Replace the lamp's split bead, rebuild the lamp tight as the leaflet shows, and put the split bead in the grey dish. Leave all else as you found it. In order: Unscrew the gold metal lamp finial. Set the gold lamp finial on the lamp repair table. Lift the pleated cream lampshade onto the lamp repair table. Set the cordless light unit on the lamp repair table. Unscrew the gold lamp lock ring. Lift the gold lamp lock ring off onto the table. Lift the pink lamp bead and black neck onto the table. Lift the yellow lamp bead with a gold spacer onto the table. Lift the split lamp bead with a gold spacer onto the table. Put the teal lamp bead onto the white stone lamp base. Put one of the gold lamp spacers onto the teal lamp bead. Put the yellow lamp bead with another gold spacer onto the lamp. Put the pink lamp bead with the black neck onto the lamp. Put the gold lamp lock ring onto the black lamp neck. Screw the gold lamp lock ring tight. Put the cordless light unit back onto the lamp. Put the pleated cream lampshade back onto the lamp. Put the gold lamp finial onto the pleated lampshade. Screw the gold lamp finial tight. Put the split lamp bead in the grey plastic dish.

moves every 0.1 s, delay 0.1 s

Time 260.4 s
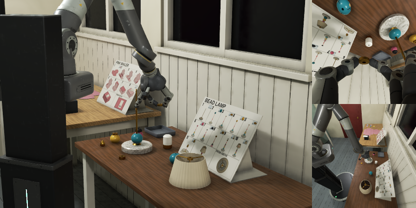C513 R504620774524585547410501544022t500476675i530607671m500522677r470595676e444475733

R472468531500497500500
R470471533
R469475535
R468481535
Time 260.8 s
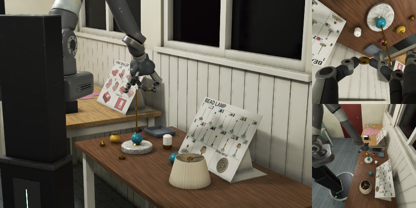C513 R491606788522585548409500541022t500476675i530607671m500522677r470595676e434465724

R471491532
R476501527
R483507519
R490509511
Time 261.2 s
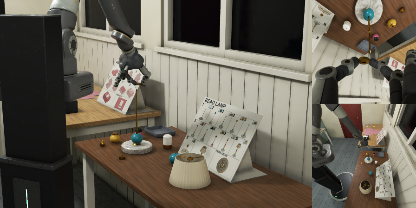C513 R479603801522585548409500541022t500476675i530608671m500522677r470595676e428463724

R496505504
hold
hold
R500500500
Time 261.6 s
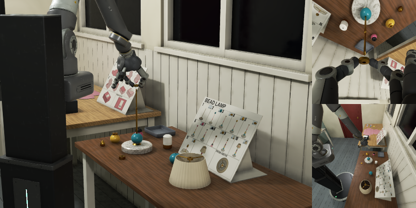C513 R477605803522585548409500541022t500476675i530608671m500522677r470595676e426465727

hold
R500504501
R500508500
R500509500
